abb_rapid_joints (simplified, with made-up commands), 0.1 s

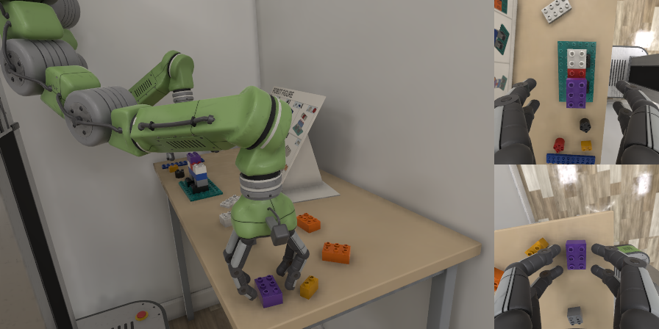R joints 51 0 46 50 140 118 -83, 368 -549 32, 0 0 -100, -99 13 0, 44, tips 19 -30 146, 18 30 147, -18 30 146, -18 -30 146. L joints -27 -2 15 110 120 160 142, 385 -7 111, 0 -19 -98, -100 -1 0, 117, tips 19 66 147, 18 -68 147, -18 -68 147, -18 68 147. Torso joints 722. Base. Camera 199 -948 363, 34 89 -31, 92 -38 -8
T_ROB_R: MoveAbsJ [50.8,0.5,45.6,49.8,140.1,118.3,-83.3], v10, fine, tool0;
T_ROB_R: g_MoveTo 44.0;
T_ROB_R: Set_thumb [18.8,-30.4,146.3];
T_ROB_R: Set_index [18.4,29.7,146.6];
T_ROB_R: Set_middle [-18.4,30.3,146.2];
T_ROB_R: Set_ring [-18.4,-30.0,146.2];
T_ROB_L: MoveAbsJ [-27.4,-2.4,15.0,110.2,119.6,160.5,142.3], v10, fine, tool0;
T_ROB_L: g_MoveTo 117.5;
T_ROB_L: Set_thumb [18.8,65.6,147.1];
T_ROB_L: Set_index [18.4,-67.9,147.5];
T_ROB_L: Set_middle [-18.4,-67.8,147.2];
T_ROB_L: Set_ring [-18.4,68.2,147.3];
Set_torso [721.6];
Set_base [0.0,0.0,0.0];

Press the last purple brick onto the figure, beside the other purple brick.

T_ROB_R: MoveAbsJ [50.8,0.9,43.8,49.7,141.4,116.0,-81.8], v80, fine, tool0;
T_ROB_R: g_MoveTo 36.6;
T_ROB_R: Set_thumb [18.8,-26.4,146.3];
T_ROB_R: Set_index [18.4,24.7,146.6];
T_ROB_R: Set_middle [-18.4,26.2,146.2];
T_ROB_R: Set_ring [-18.4,-26.0,146.2];
T_ROB_L: MoveAbsJ [-26.1,-10.9,33.2,100.6,115.4,165.0,132.4], v800, fine, tool0;
T_ROB_L: g_MoveTo 102.0;
T_ROB_L: Set_thumb [18.8,57.6,146.1];
T_ROB_L: Set_index [18.4,-57.9,146.4];
T_ROB_L: Set_middle [-18.4,-57.8,146.2];
T_ROB_L: Set_ring [-18.4,58.2,146.3];
Set_torso [723.4];
